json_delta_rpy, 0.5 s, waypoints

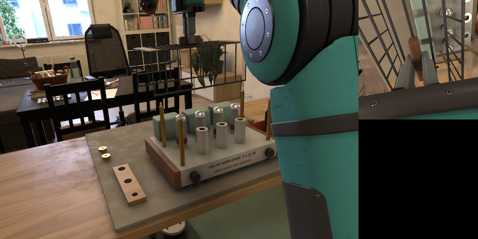R 667 -425 358, 0 0 -100, -93 37 0, 14. Camera 146 177 399, 65 -67 -35, -73 -68 -6

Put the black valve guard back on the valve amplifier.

{"arm": {"position": {"x": -119.3, "y": 47.1, "z": 19.2}, "rotation": {"roll": 0.1, "pitch": 0.1, "yaw": -0.1}, "grip": 0.00}}
